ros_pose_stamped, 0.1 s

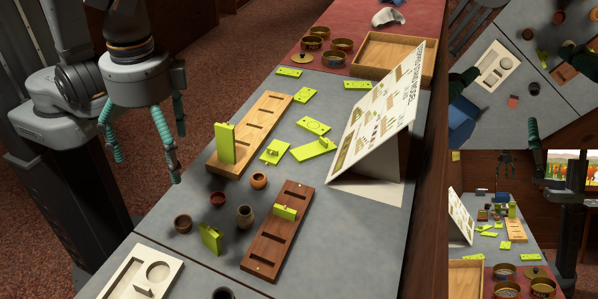R 480 -116 290, 0 0 -100, 0 100 0, 128. Base. Camera 820 -439 684, -40 65 -65, 87 48 -7
pose: {position: {x: 0.4797, y: -0.1157, z: 0.2897}, orientation: {x: 0.000, y: 1.000, z: 0.000, w: 0.000}}
gripper: {position: 0.1280}
base: {forward: 0.0000, left: 0.0000, turn_left: 0.000}

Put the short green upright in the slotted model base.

pose: {position: {x: 0.4797, y: -0.1157, z: 0.2697}, orientation: {x: 0.000, y: 1.000, z: 0.000, w: 0.000}}
